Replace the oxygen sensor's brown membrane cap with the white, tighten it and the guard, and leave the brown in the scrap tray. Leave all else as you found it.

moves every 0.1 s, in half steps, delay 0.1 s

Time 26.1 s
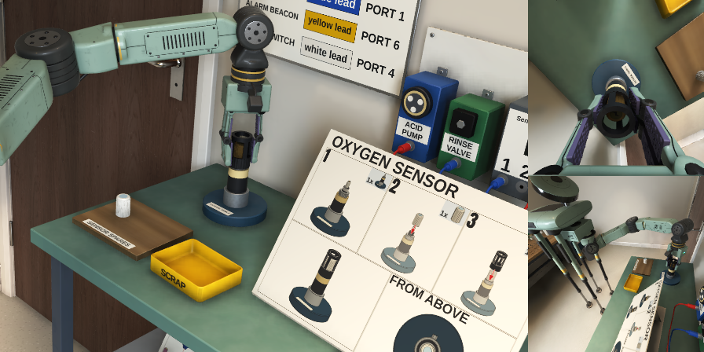C525 R506643582500600500405500467040e421599556

R498498501500388500500
R498500501500390500500
R498498501500392500500
R498498501500388500500
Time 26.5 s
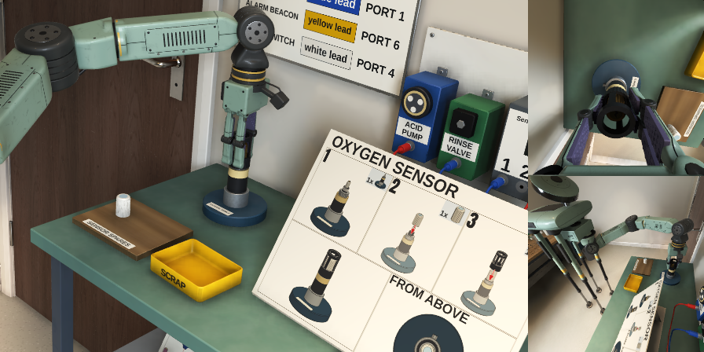C525 R506643583500600500458500409040e420596555

R497498500500390500500
R497498500500388500500
R497498500500390500500
R497498500500390500500
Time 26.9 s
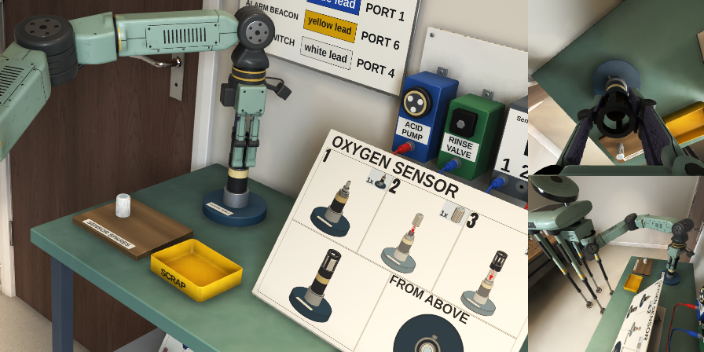C525 R506643583500600500537501407040e420593554

R499498498500392500500
R499498498499390498500e498476491
R499498498499388498500
R499498498500388500500e499496498
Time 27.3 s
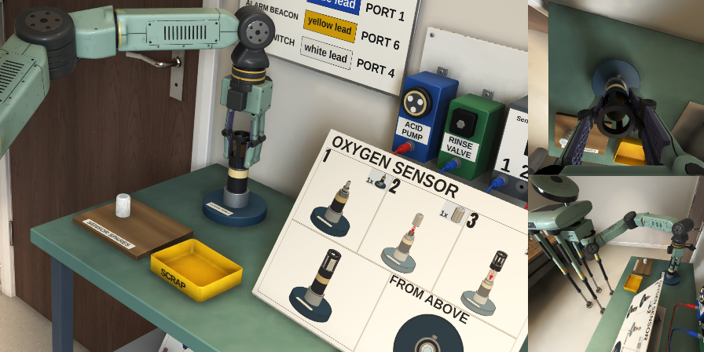C525 R506643583500600500593500463040e421589553

R499498498500390500500
R499498498499388498500
R499498498500390500500e498506501
R500496500500392500500
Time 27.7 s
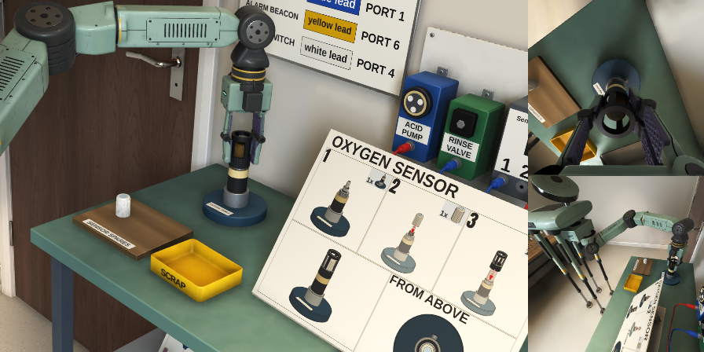C525 R505642583500600500590500543040e421587552

R500496500500408500500
R500496500500448500500
hold
hold
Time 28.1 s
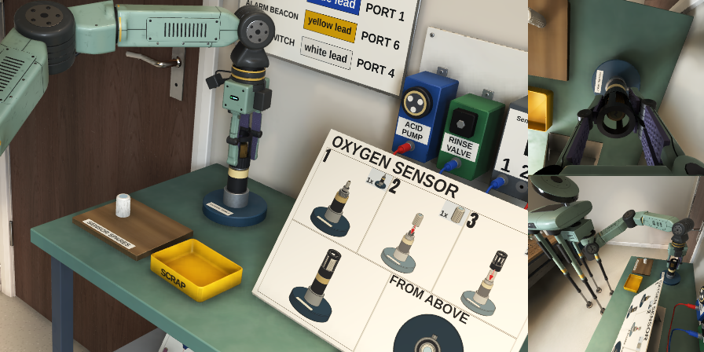C525 R505642583500600500548500587040e421587552

R500496500500500500510
R500496500500500500508
hold
hold
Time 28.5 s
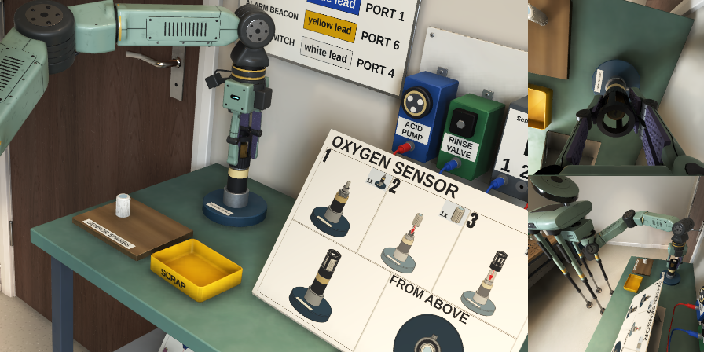C525 R505642583500600500548500588046e421587552

R500502500500504500500
R500502500500536500500
R500500500500580500500
R500500500500602500500
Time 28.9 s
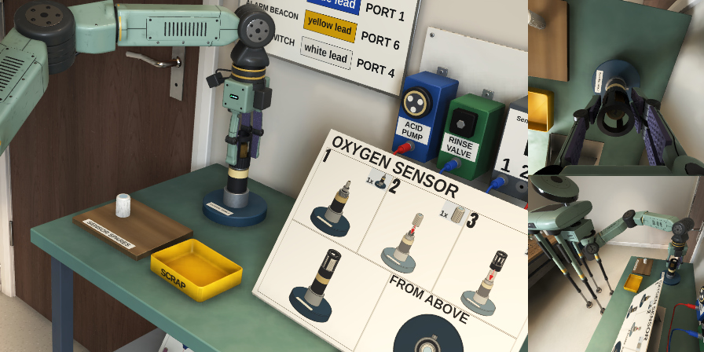C525 R505642583500600500557500582048e421587552

R500500500500608500500
R499502498500610500500
R500502500500612500500
R500500500500610500500
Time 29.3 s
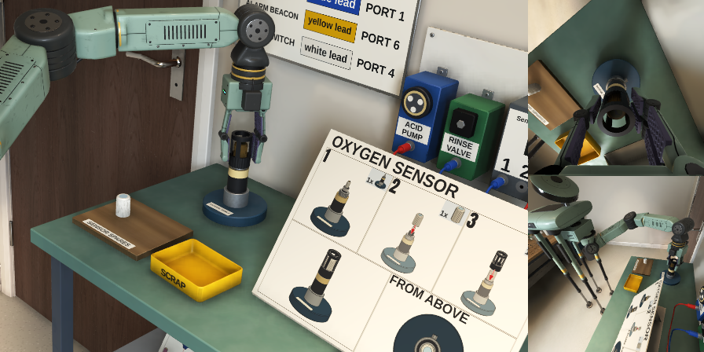C525 R505642583500600500598500518048e420591553

R500500500500610500500
R500500500500608500500
R500502500500608500500
R500500500500610500500
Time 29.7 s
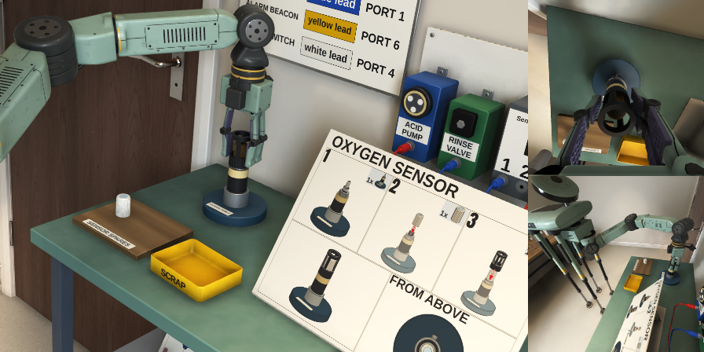C525 R505642583500600500581500442048e421594554

R500500500500610500500
R500500500500612500500
R500500500500610500500
R500500500500608500500
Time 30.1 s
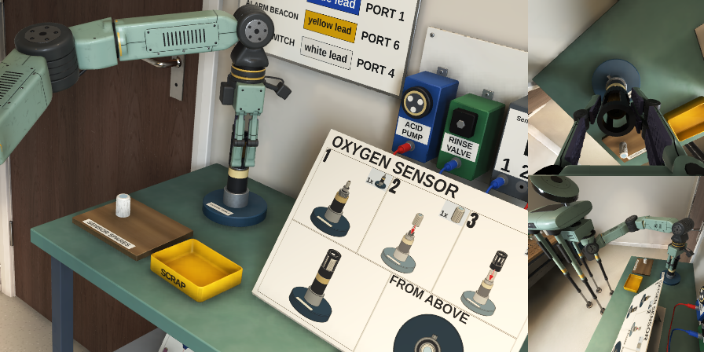C525 R505642583500600500512500401048e421597555

R500500500500610500500
R500502500500608500500
R500502500500610500500
R500500500500610500500
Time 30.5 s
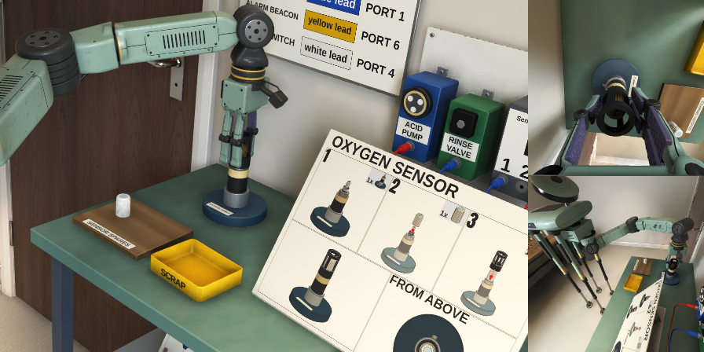C525 R505642583500600500438500422048e421599556

R500500500500610500500
R502500499500610500500
R500500500500610500500e499494498
R500500500500610500500
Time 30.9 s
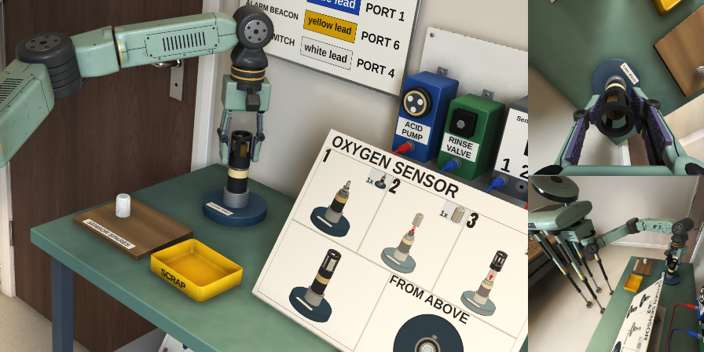C525 R505642583500600500400500492048e421601556

R500500500500606500500
R500502500500572500500
R500500500500530500500
hold
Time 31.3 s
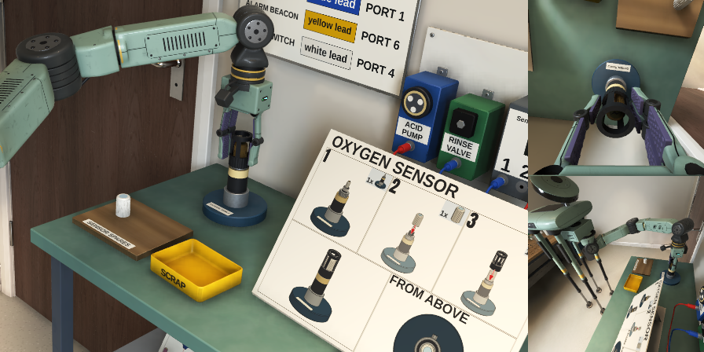C525 R505642583500600500419500558048e421601556

R500500500500500500460
R500500500500500500460
R500500500500500500460
R500500500500500500460
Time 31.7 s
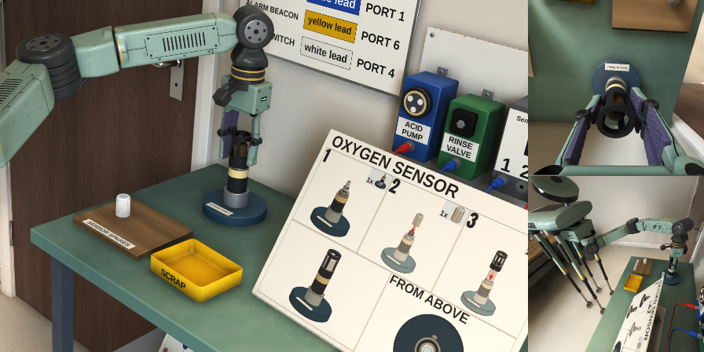C525 R505642583500600500421500561043e421601556

R498500501500500500490
R498500501500500500490
R498500501500500500490
hold
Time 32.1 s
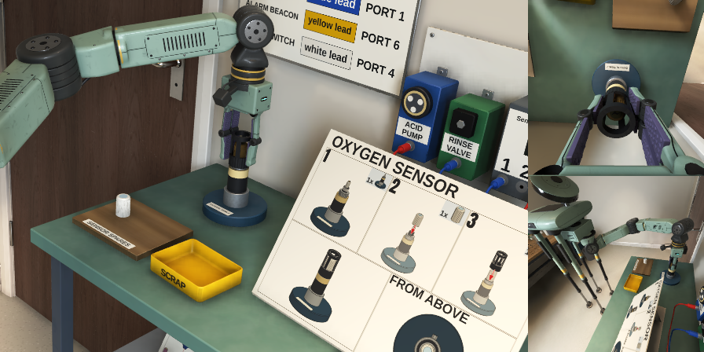C525 R506642582500600500421500561040e421601556

R498500501500496500500
R498500501500462500500
R498500501500420500500
R498500501500396500500
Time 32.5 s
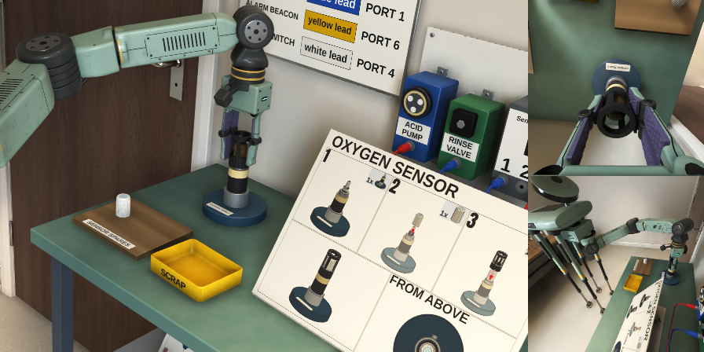C525 R506642582500600500415500552040e421601556

R498500501500388500500
R498500501500388500500
R498500501500388500500
R498500501500386500500
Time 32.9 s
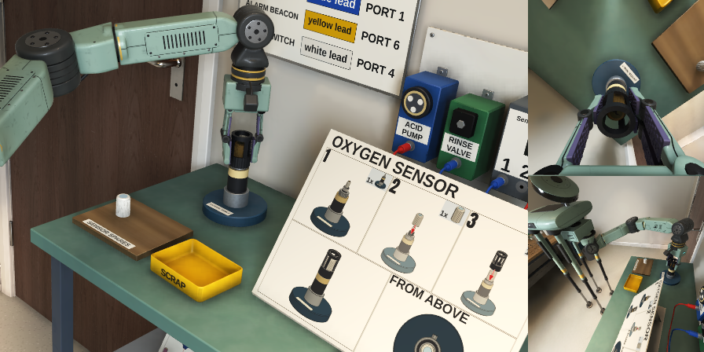C525 R506642582500600500402500478040e421599556

R498500501500388500500
R498500501500390500500
R497500500500390500500
R497500500500388500500
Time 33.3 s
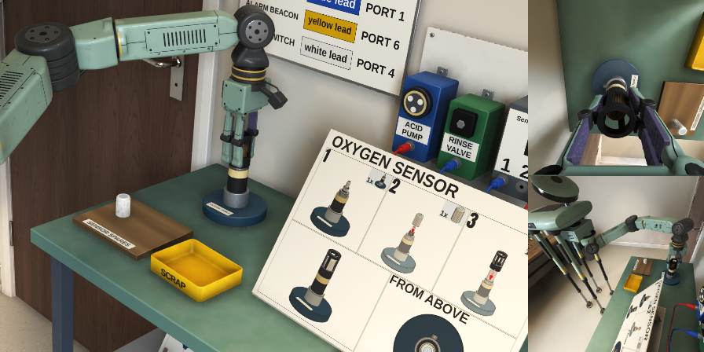C525 R506642583500600500449500414040e421596555

R497500500500390500500
R497500500500388500500
R497500500500388500500
R499500498500388500500
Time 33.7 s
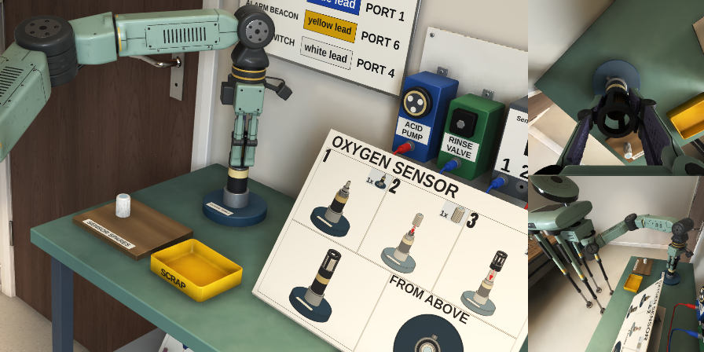C525 R506642583500600501527500404040e421593554

R499500498500388500500e499476493
R499500498499388498500
R499500498500388500500
R499498498499390498500e499496498
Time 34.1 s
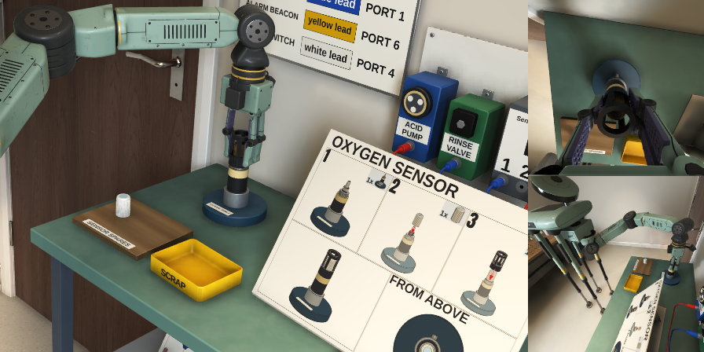C525 R505642583500600501589500454040e420589553

R499498498499388498500e501502502
R500496500499390498500
R500496500499388498500e502494499
R500494500500392500500e501504502
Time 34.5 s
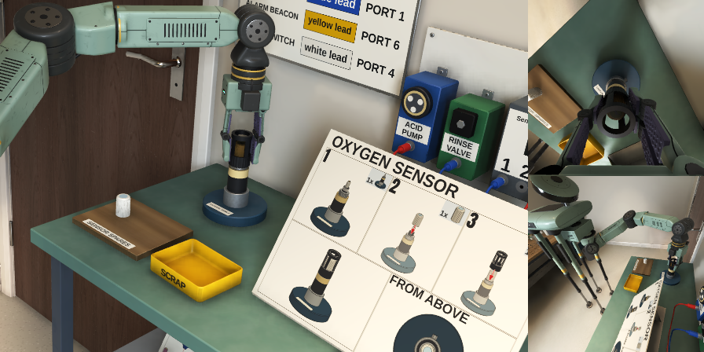C525 R505642583500600500594500533040e421588552

R500494500500394500500
R500498500500426500500
R502498499500468500500
hold
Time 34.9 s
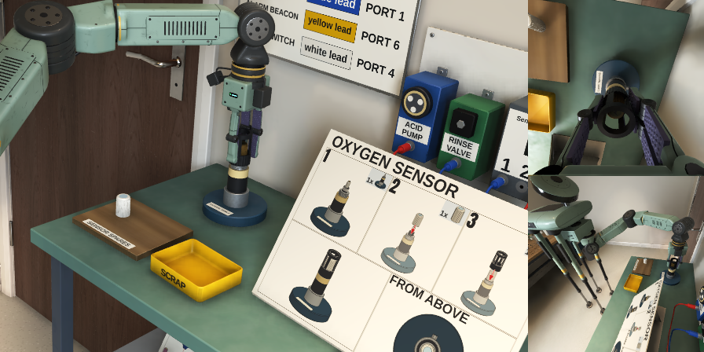C525 R505641583500600500551500586040e421587552

R500500500
hold
R500480500
R500456500
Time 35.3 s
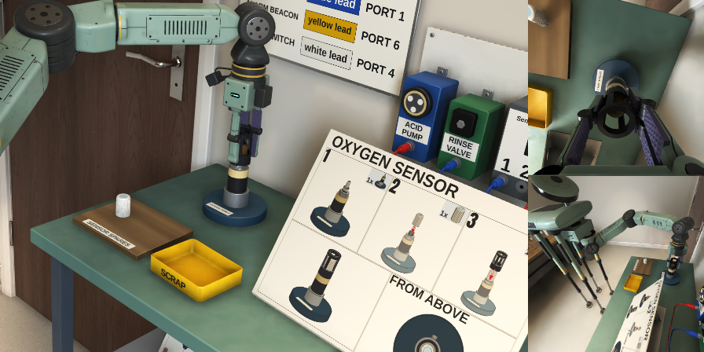C525 R505641583500600500548500588040e421587552

R499438498500506500500
R497434497500514500500
R481444482500546500500
R460460463500584500500
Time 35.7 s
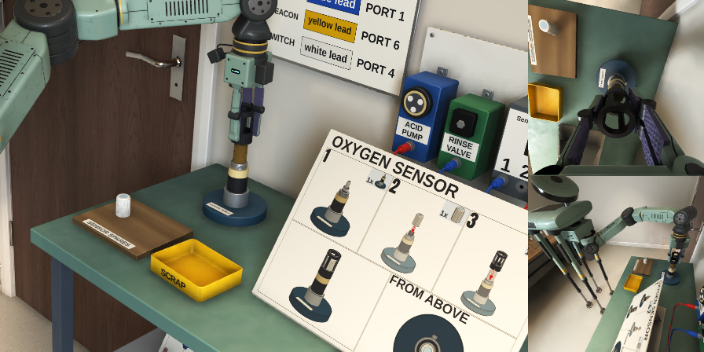C525 R505628582500600500555500583040e422582550

R438482448500606500500
R428498439498614501500e414512511
R425508436498614501500e414524511
R424512431498616501500e416530510
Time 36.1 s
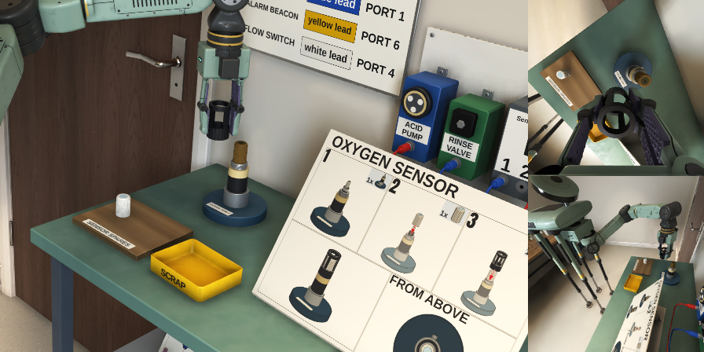C525 R492625570500600501598499520040e408581550

R425512433498614501500
R425512433498614501500
R429526437497614503500
R434544443498612501500e436538497
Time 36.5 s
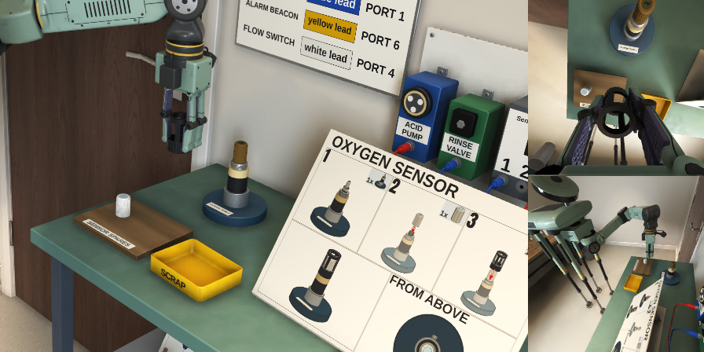C525 R476627556501600501580500440040e390588552

R450576456498600501500e446546499
R468600472498582501500e463552503
R485600486498558501500e477534501
R495574494498536501500e487518501
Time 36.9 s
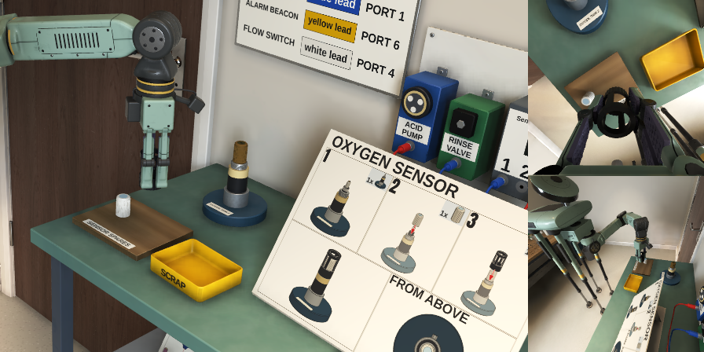C525 R467644548500600500525500403040e378598552

R497540497500518500500e496512501
R500514500
hold
hold
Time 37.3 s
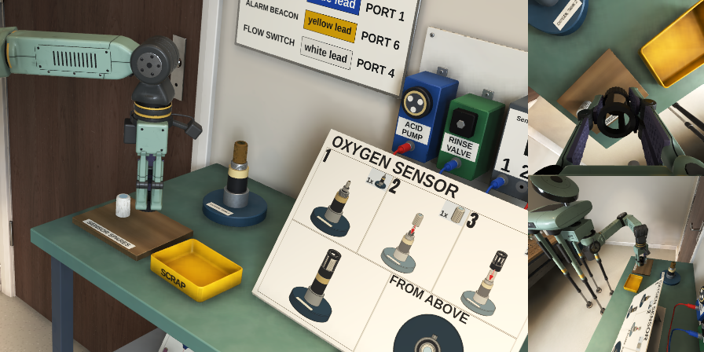C525 R466652548500600500513500401040e377601552

R501526502
R501550502
R501554502
R500546500
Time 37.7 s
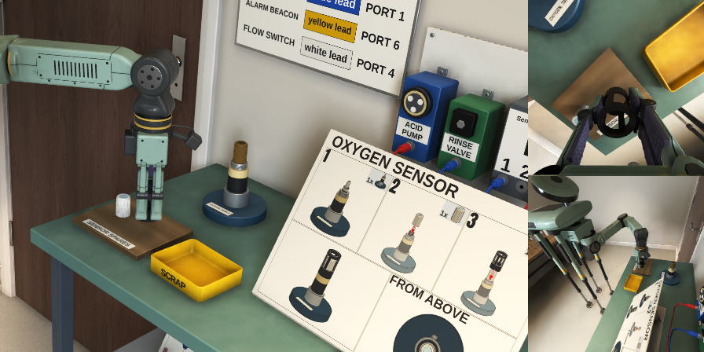C525 R467659548500600500514500401040e377603552

R500534500
R500522500
R500510500
R500504500
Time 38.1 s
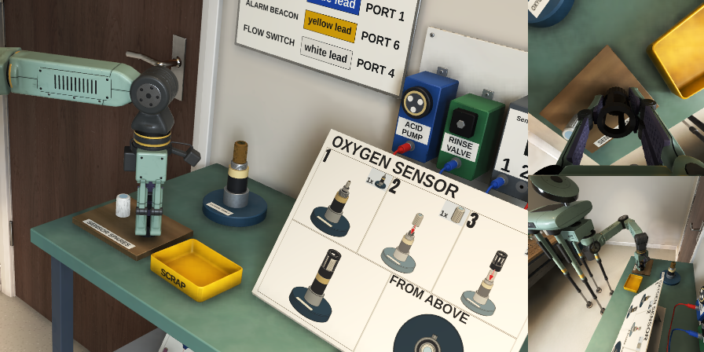C525 R467665548500600500514500401040e377607553

hold
hold
R500500500500500500516
hold
hold
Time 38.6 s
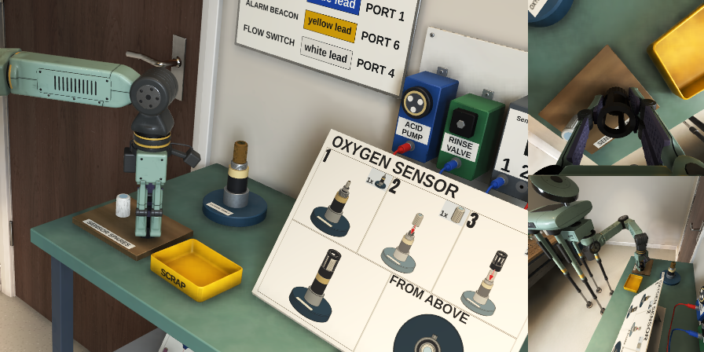C525 R467665548500600500514500401040e376607553

hold
hold
hold
R500494500
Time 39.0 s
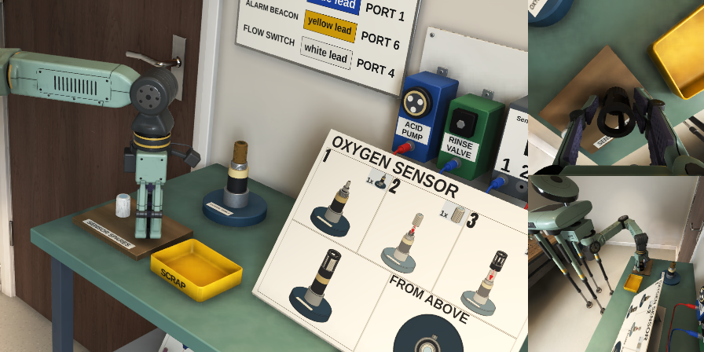C525 R467665548500600500514500401056e376607553

R500468500
R500438500500504500500
R500404500500524500500
R503386503500550500487
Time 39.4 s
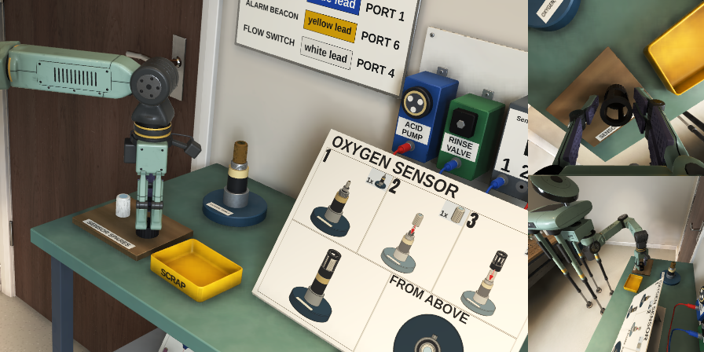C525 R467659548500600500513500401056e377604552

R513388512500576500500e523456496
R530400525500596500500e540456500
R550426542498608501500e564480513
R564454555500612500500
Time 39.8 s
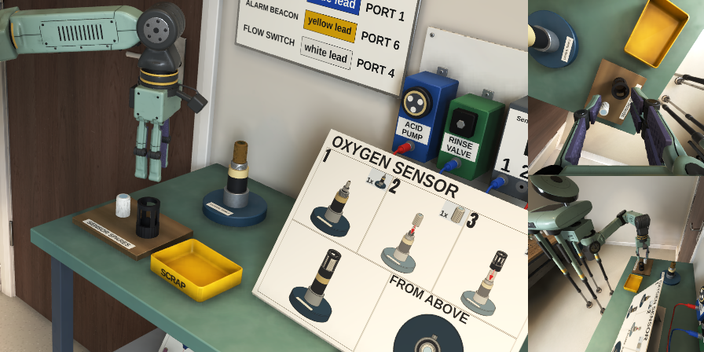C525 R470636551501600500462501407044e381595552

R575476567500614500500
R582486572503614500500
R582490572503614500500
R580492570503612500500
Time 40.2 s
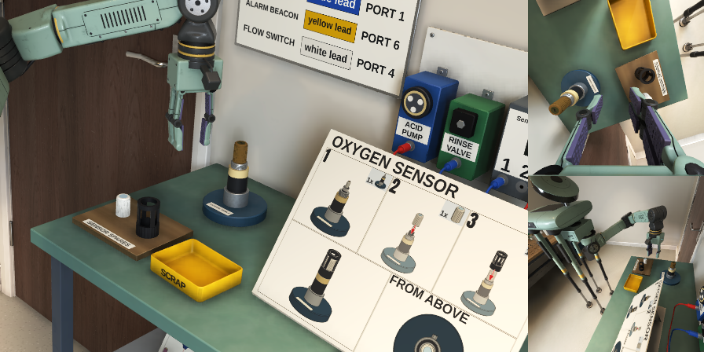C525 R485628564500600499406500465043e400597556

R580492570502610499500
R578496567502608499500
R556512549503592500500e559484485
R534526529504574499500e525474489
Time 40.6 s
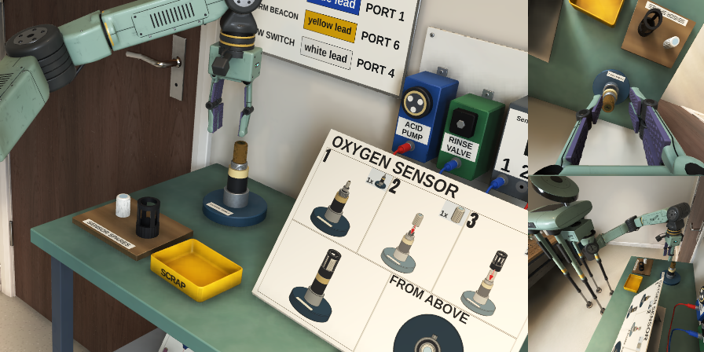C525 R501626579500600498410501543043e420598556

R513522515503542497500e500480494
R505510506502518499500
hold
R501502502
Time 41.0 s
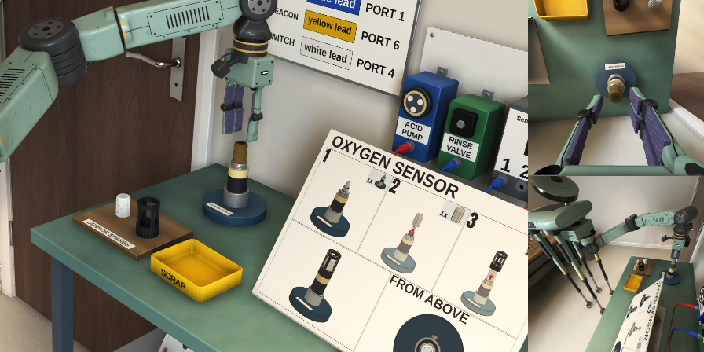C525 R505630582500600499430500572043e424594554

R500504503
R498518501
R500536500
R500544500
